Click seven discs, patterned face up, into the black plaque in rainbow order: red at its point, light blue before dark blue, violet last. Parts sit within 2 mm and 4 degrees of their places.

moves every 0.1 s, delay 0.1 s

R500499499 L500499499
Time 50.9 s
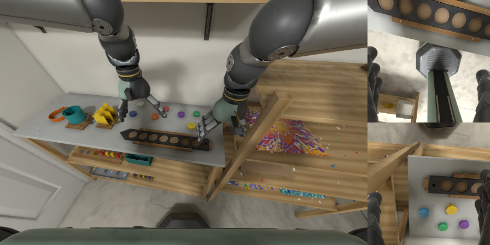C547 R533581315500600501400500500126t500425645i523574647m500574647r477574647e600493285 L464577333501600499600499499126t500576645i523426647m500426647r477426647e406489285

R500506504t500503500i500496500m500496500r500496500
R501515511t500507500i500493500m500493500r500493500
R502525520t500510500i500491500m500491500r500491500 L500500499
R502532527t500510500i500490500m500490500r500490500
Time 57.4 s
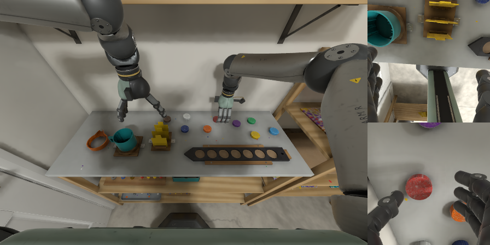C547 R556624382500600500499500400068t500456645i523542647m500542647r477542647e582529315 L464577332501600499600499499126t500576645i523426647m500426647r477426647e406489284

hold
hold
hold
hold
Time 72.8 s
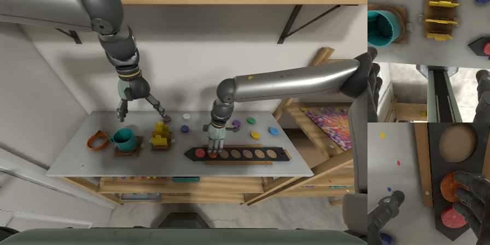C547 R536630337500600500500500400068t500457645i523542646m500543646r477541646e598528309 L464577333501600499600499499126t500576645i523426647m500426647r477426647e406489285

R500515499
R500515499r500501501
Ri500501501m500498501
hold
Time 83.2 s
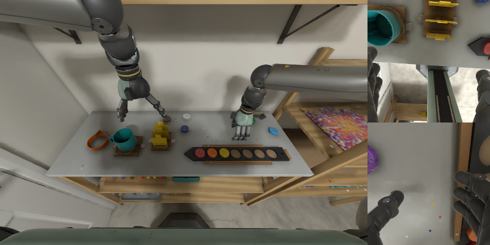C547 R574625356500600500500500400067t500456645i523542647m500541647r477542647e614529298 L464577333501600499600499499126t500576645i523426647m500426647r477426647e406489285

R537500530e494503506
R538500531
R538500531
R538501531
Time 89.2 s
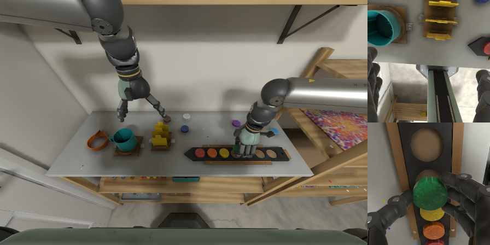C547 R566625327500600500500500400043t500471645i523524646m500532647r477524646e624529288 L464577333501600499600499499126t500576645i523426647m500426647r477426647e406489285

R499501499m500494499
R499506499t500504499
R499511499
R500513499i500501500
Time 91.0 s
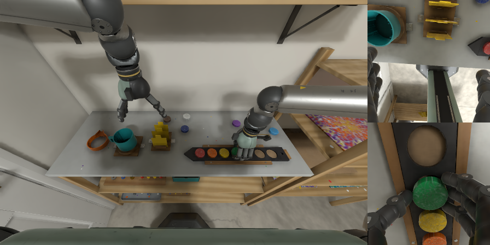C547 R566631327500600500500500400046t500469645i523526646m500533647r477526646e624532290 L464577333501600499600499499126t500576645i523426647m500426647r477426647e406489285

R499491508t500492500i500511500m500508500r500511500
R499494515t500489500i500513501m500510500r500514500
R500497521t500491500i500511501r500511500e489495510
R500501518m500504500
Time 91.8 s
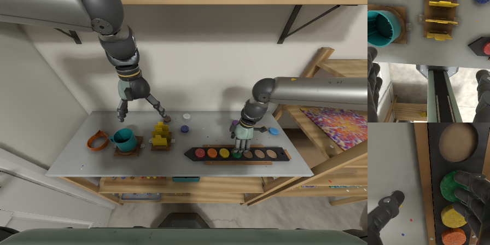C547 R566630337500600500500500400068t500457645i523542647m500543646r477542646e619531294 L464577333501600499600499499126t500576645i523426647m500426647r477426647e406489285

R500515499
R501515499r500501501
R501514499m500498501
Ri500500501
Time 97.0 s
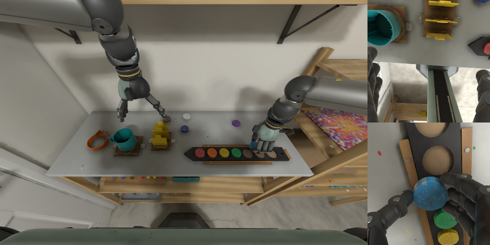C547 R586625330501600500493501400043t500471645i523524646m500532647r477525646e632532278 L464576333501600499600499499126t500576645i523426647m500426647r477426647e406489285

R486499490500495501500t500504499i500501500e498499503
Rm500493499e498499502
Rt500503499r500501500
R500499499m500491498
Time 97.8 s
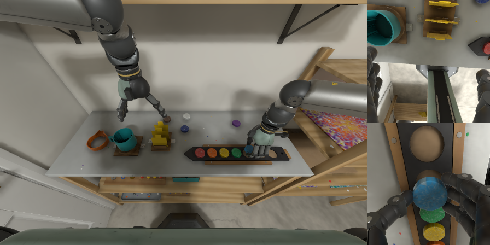C547 R581627327500600500500500400043t500471645i523525646m500532647r477525646e632532279 L464576333501600499600499499126t500576645i523426647m500426647r477426647e406489285

R500512499
R499510499t500506499m500492498
R499507499t500505499
Rt500504499i500501500r500499500
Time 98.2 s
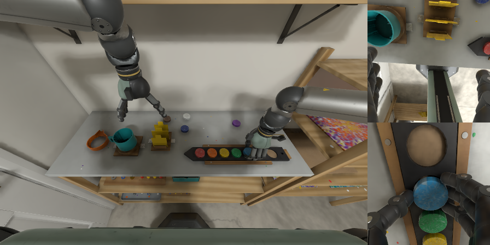C547 R581632327500600500500500400043t500471645i523524646m500532647r477525646e631534280 L464576333501600499600499499126t500576645i523426647m500426647r477426647e406489285

Rm500493499r500501500
hold
Rm500492499
Rt500504499m500494499
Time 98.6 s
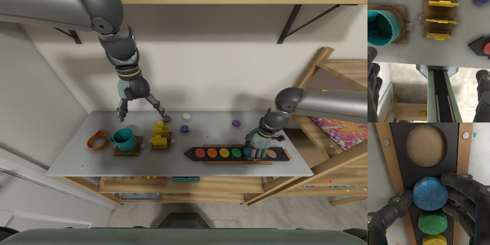C547 R581632327500600500500500400044t500471645i523525646m500532647r477526646e631534280 L464576333501600499600499499126t500576645i523426647m500426647r477426647e406489285

Rt500501500m500498500
R499499499t500499500m500501500
R499498499i500501500
R500497499t500499500m500501500r500501500
R500493499t500499500i500502500m500501500r500502500
R499490499t500497500i500504500m500503500r500504500
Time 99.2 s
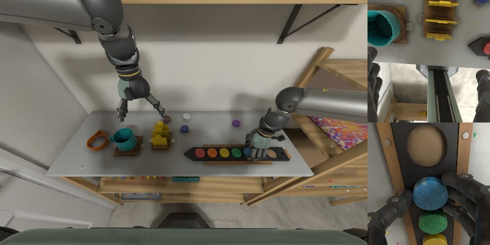C547 R581631327500600500500500400047t500469645i523526646m500534647r477526646e632534280 L464576333501600499600499499126t500576645i523426647m500426647r477426647e406489285

R499490503t500493500i500509500m500506500r500509500
R499491508t500490500i500512501m500509500r500512501
R499494516t500489500i500512501m500509500r500512501
R499498521m500506500r500508500
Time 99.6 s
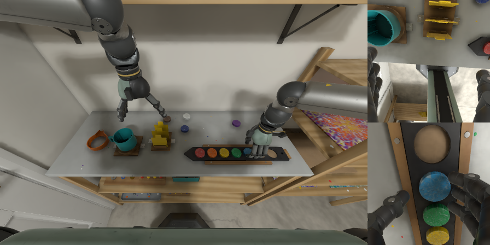C547 R581628330500600501500501400060t500463645i523536646m500540647r477536647e631532280 L464576333501600499600499499126t500576645i523426647m500426647r477426647e406489285

R499501518m500502500
R499503513m500499500
R500507506m500498500
R500509501
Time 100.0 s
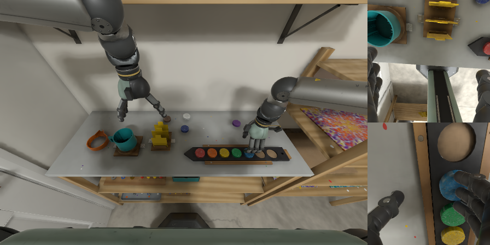C547 R581629337500600500500500400069t500457645i523541647m500543647r477542646e628532285 L464576333501600499600499499126t500576645i523426647m500426647r477426647e406489285

R500510499
R500515498m500498500e497504505
R500515498i500501500
Ri500501501m500498501
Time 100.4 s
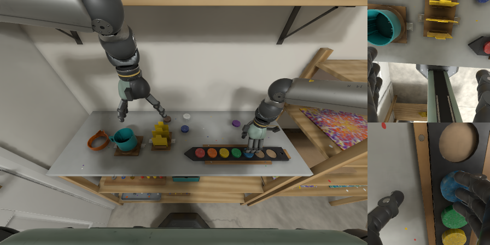C547 R581631338500600498500498400069t500456645i523541645m500543646r477542646e627533288 L464577333501600499600499499126t500576645i523426647m500426647r477426647e406489286

Rr500501501
R501513498i500501502m500497502r500501502
R500510498
R498497499i500501502
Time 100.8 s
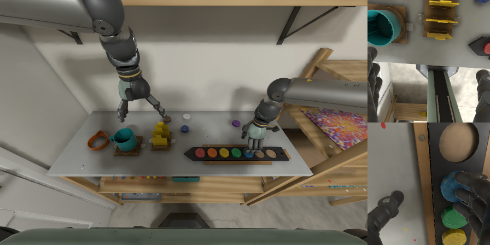C547 R581631338500600497500497400069t500456645i523542646m500544646r477542646e626532288 L464577333501600499600499499126t500576645i523426647m500426647r477426647e406489286

R492484501m500496501
R477481507m500498500
R460487513i500500499m500501499r500499499
R451496516i500499499e465492533
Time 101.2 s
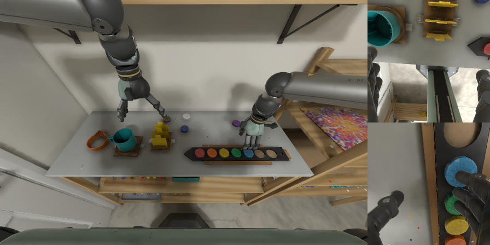C547 R571625341500600500500500400066t500456645i523543647m500541647r477542647e621529292 L464576333500600499600500499126t500576645i523426647m500426647r477426647e405489285

R451499517
R452500517500500500500
R453500516
R453499516
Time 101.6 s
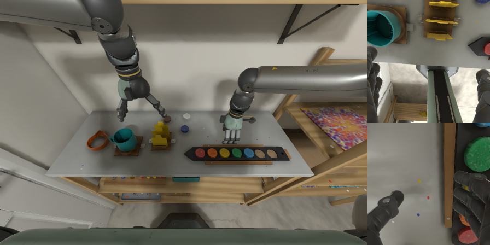C547 R551625348500600500500500400067t500456645i523542646m500542646r477542646e605528305 L464576333501600499600499499126t500576645i523426647m500426647r477426647e406489284

R453499516
R452500517e454501522
R453500517e453501519
R454500517e452503516
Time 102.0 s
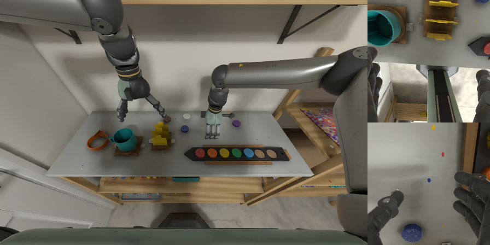C547 R530625356500600500500500400068t500456645i523542646m500542646r477542646e586528314 L464577333501600499600499499126t500576645i523426647m500426647r477426647e406489285

R453501516
R454500516
R456499515
R464500512
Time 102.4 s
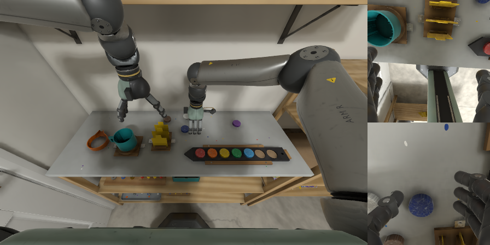C547 R510626363500600500500500400068t500456645i523542646m500542646r477542646e565530319 L464577332501600499600499499126t500576645i523426647m500426647r477426647e406489284

R474500509
R486499505
hold
hold
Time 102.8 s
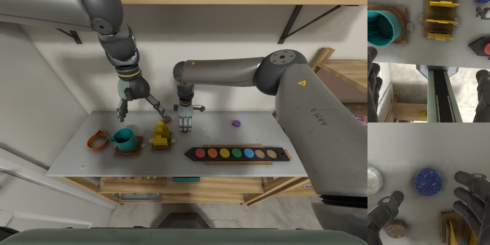C547 R503626366500600500500500400068t500456645i523542646m500542646r477542646e557532319 L464577332501600499600499499126t500576645i523426647m500426647r477426647e406489284

hold
hold
hold
R502500499
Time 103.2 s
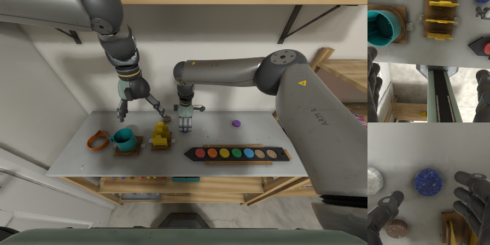C547 R503626366500600500500500400068t500456645i523542646m500542646r477542646e557532319 L464577332501600499600499499126t500576645i523426647m500426647r477426647e406489284

hold
hold
hold
R501507499t500504500i500496500m500496500r500496500
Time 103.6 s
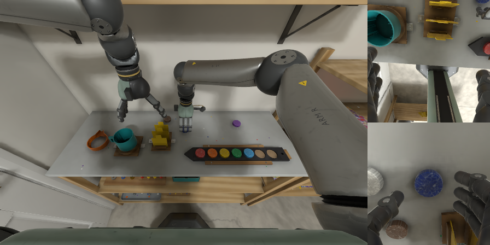C547 R503626366500600500500500400068t500456645i523542646m500542646r477542646e557532319 L464577332501600499600499499126t500576645i523426647m500426647r477426647e406489284

R500515499t500507500i500493500m500493500r500493500
R500518499t500510500i500490500m500490500r500490500
R500514499t500511500i500489500m500489500r500489500
R501510499t500503500i500499500m500499500r500499500
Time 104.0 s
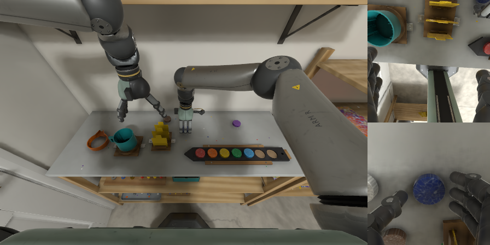C547 R503633366500600500500500400050t500465645i523532647m500533646r477532646e556536320 L464577332501600499600499499126t500576645i523426647m500426647r477426647e406489284

R501506499t500508499i500496500m500496500r500496500
R501503499t500502500m500498500r500498500
Rt500504500i500495500m500495500r500495500
Rt500505499i500498500m500498500r500498500
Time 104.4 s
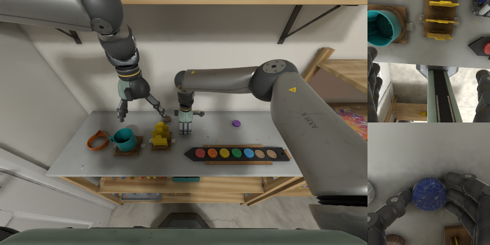C547 R503635367500600500500500400045t500468645i523529647m500531647r477530646e556537320 L464577332501600499600499499126t500576645i523426647m500426647r477426647e406489285

Rt500511497i500496499m500495499r500496499
Rt500515495i500495498m500492498r500495498
Rt500513497i500496499r500496499
R501497498i500496500m500487498r500495500
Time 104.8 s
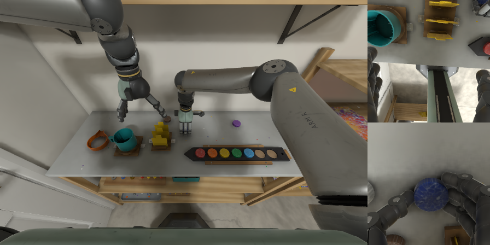C547 R503635367500600500500500400042t500473644i523524645m500533647r477526645e556537320 L464577332501600499600499499126t500576645i523426647m500426647r477426647e406489284

R501486498t500509498i500498500r500496500
R504474498t500508498m500488498
R519474491t500506499i500501500m500491498r500498499
R537483483t500505500i500502501m500492499r500499500
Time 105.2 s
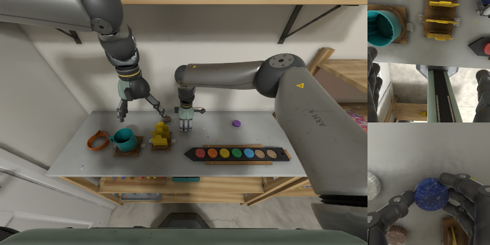C547 R506627365500600500500500400042t500473644i523523645m500533647r477525646e561532319 L464577332501600499600499499126t500576645i523426647m500426647r477426647e406489284

R549490479t500504500e551486492
R552496478t500503499i500502500m500493499r500500499e552490489
R553499477t500503499i500502500r500501500
R552500477t500502499i500502500m500494499
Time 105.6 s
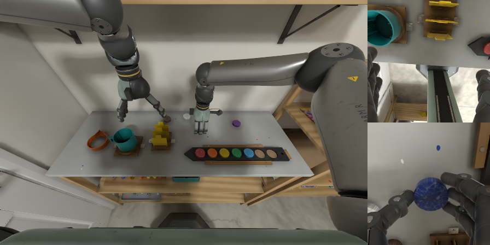C547 R527625356500600501500501400043t500471645i523525646m500532647r477526646e584528315 L464577332501600499600499499126t500576645i523426647m500426647r477426647e406489285

R551500477m500492498
R551499477t500504499m500492499r500499500
R552499477t500506499i500499500m500492499
R552499477t500508499m500492499r500498500e542499472
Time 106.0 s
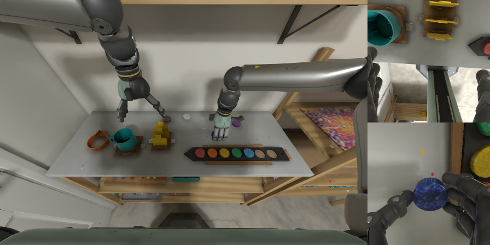C547 R550625347500600501500501400043t500471645i523526646m500531647r477526646e606528304 L464577332501600499600499499126t500576645i523426647m500426647r477426647e406489285

R551499477
R551499477i500498500m500491499
R551499477t500505499i500499500m500492499
R551499477t500504499i500501500m500493499r500499500
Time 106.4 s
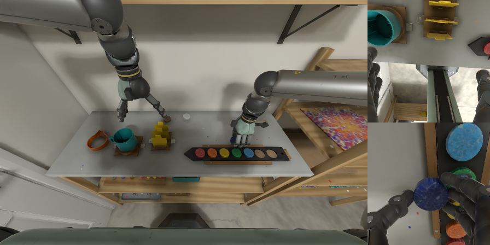C547 R569625338499600500500500400042t500472645i523524646m500532647r477525646e619529294 L464576333501600499600499499126t500576645i523426647m500426647r477426647e406489285

R551499478t500502499m500494499r500501500e530506462
R547500479i500502500
R539499482t500502500
R529499486m500493499
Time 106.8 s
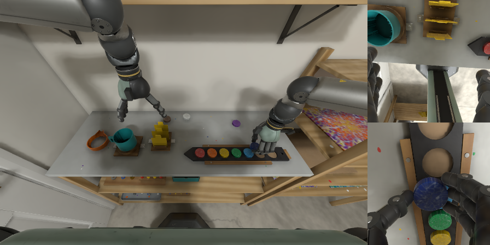C547 R592625328499600500500500400043t500471645i523526646m500532647r477526646e636534273 L464576333501600499600499499126t500576645i523426647m500426647r477426647e405489285

R515499493t500505499i500499500m500492498r500499500
R504499497
R499499499
Rm500494499
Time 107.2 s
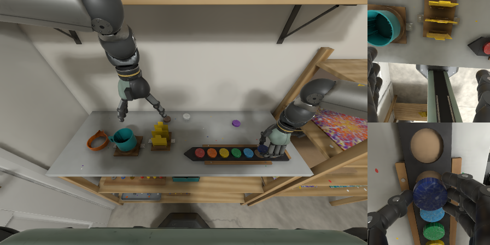C547 R597625327500600500500500400043t500470645i523525646m500531647r477526646e637535269 L464577333501600499600499499126t500576645i523426647m500426647r477426647e405489285

Rt500504499
hold
R498498499i500501500m500494499
hold
hold
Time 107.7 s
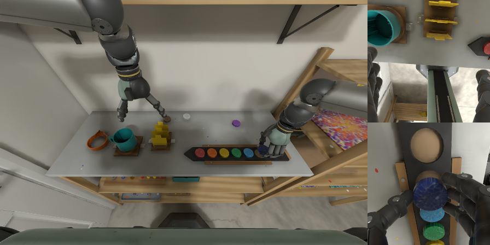C547 R596625327500600500500500400043t500471645i523525646m500531647r477525646e637535269 L464576333501600499600499499126t500576645i523426647m500426647r477426647e405489285

hold
R499505499
R499512498m500493499
R499514498
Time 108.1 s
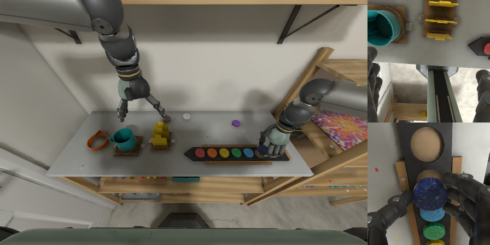C547 R596627327500600500500500400043t500471645i523526646m500531647r477525646e637536270 L464576333501600499600499499126t500576645i523426647m500426647r477426647e406489285

R499512499
R499509499
R500506499
R500503499
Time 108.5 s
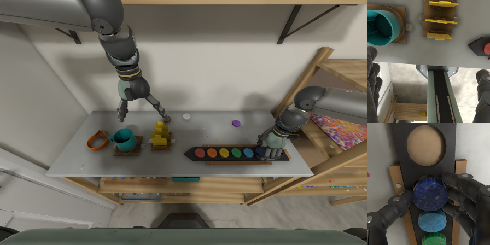C547 R596632327500600500500500400043t500471645i523526646m500531647r477525646e637537271 L464577333501600499600499499126t500576645i523426647m500426647r477426647e406489285

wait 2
Rt500505499i500499500m500494499
R499500499t500504499m500495499
R499499499t500501500i500499500m500498500
R499498499t500499500i500501500m500501500
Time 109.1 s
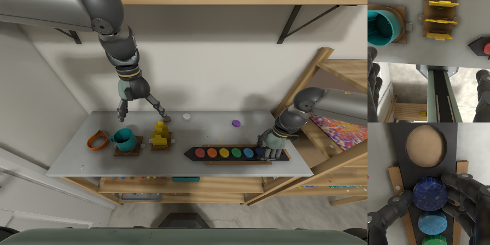C547 R596632327500600500500500400043t500471645i523525646m500531647r477525646e637538271 L464577333501600499600499499126t500576645i523426647m500426647r477426647e406489285

R499497499i500502500r500501500
R499496499t500499500m500501500r500502500
R499493499t500499500i500502500m500501500
R499491499t500496500i500504500m500503500r500504500
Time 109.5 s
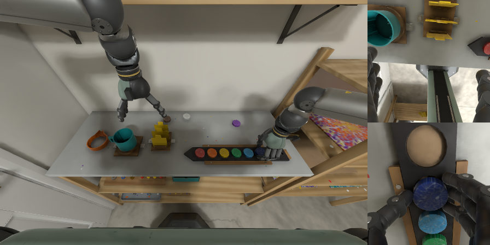C547 R596631327500600500500500400046t500469645i523527646m500533647r477527646e637537270 L464576333501600499600499499126t500576645i523426647m500426647r477426647e406489285

R499490503t500493500i500508500m500506500r500509500
R499491508t500490500i500511500m500509500r500511500
R499494516t500490500i500511501m500509500r500512500
R498497521m500505500e489491518
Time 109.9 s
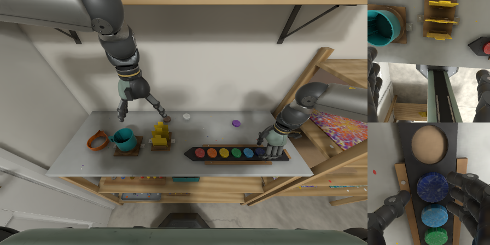C547 R596628329500600500500500400060t500462645i523536646m500540647r477536646e636536273 L464576333501600499600499499126t500576645i523426647m500426647r477426647e406489285

R498501518
R499503513i500502500m500499500
R499506506
R499508500
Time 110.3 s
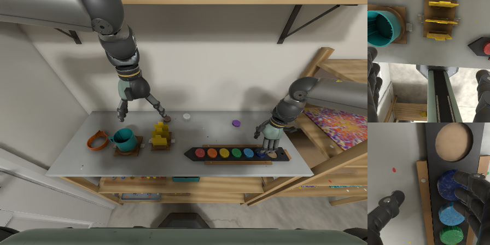C547 R596629336500600500500500400068t500457645i523541647m500543647r477542646e633534277 L464577333501600499600499499126t500576645i523426647m500426647r477426647e406489285

R499511498
R500514498i500501500
R500514499
hold
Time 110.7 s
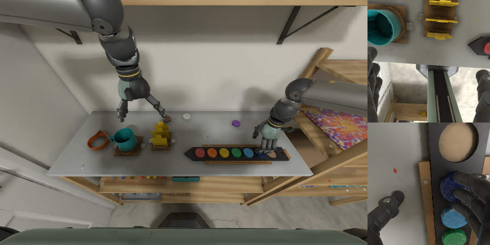C547 R596630338500600498500498400067t500457645i523541646m500542646r477542646e632534281 L464577333501600500600499499126t500576645i523426647m500426647r477426647e406489286

Ri500501501m500499501
Ri500501501r500500501
R500510498
R499496501
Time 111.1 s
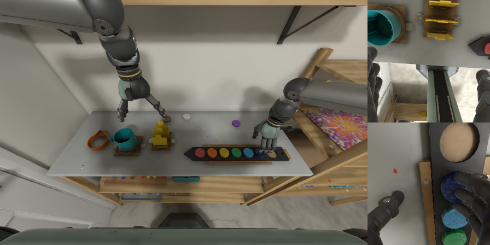C547 R596630338500600497500497400068t500457645i523542646m500543646r477542646e632534281 L464577333501600499600499499126t500576645i523426647m500426647r477426647e406489286

R496482508i500501502r500500502
R491481525i500500501r500499501
R484489540i500499500r500499500e475490531
R480497548e465491540
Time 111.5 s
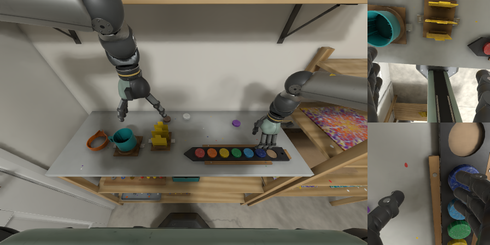C547 R593625345500600499500499400067t500457645i523543647m500542647r477542647e626531287 L464576333500600499600500499126t500576645i523426647m500426647r477426647e405489285

R480500550
R482501549
R483501546
R486500537
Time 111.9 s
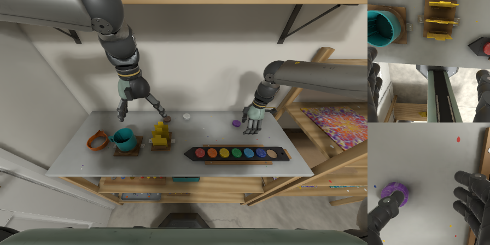C547 R586625366500600499500499400067t500457645i523542647m500542647r477542647e609531302 L464576333501600499600499499126t500576645i523426647m500426647r477426647e406489284

R488499529
R494499515
hold
hold
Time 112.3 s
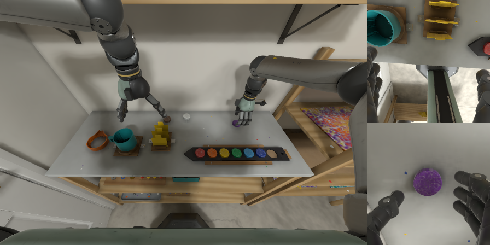C547 R582626377500600500500500400067t500457645i523542647m500542647r477542647e601532308 L464576332501600499600499499126t500576645i523426647m500426647r477426647e406489284

hold
hold
R499499499
R499504499t500503500i500497500m500497500r500497500
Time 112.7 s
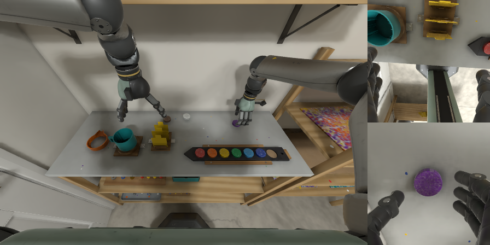C547 R582626377500600500500500400067t500457645i523542647m500542647r477542647e601532308 L464576332501600499600499499126t500576645i523426647m500426647r477426647e406489284

R500512499t500507500i500493500m500493500r500493500
R501516499t500510500i500490500m500490500r500490500
R500515499t500512500i500489500m500489500r500489500
R499512499t500502500i500499500m500499500r500498500
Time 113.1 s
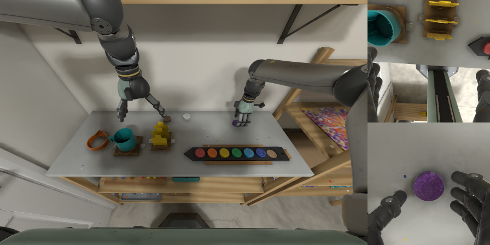C547 R582631377500600500500500400053t500464645i523534647m500534647r477534647e601535309 L464576332501600499600499499126t500576645i523426647m500426647r477426647e406489284

R499508499t500508498i500496499m500496499r500496499
R500504498t500502500i500497500m500497500r500497500
R500502498t500502500i500499500m500499500r500499500
Rt500507499i500497499m500496499r500497499
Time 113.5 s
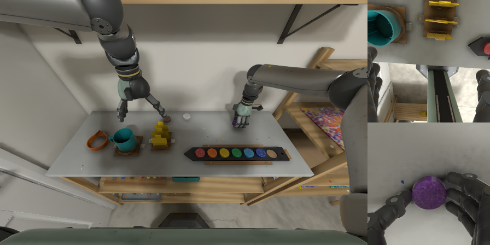C547 R582634377500600500500500400045t500468645i523530647m500531647r477529647e601537309 L464576332501600499600499499126t500576645i523426647m500426647r477426647e406489284

Rt500513496i500494498m500493498r500494498
Rt500516495i500493498m500491498r500493498
Rt500513496m500490498
Ri500496500m500485498r500495500
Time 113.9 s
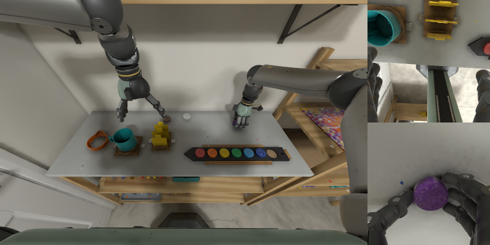C547 R582634377500600500500500400042t500473643i523524645m500533647r477525645e601537309 L464576332501600499600499499126t500576645i523426647m500426647r477426647e406489284

R499492499t500509499m500486498r500496500
R500481499i500499501
R504474491t500508498i500501500m500490498r500498499
R512477477t500507499m500492499r500499500
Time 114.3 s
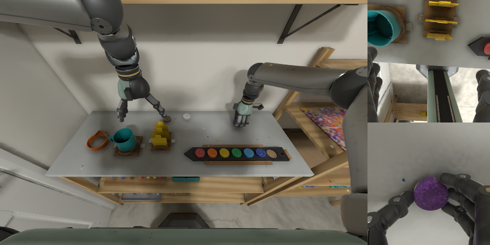C547 R582630377500600500500500400042t500472644i523523646m500532647r477524646e603533307 L464576332501600499600499499126t500576645i523426647m500426647r477426647e406489284

R520484465t500504499i500502500m500493499r500501500e532487475
R524492457t500503500i500503501m500493499e537491469
R525497454t500502500r500501500
R525500455m500494499
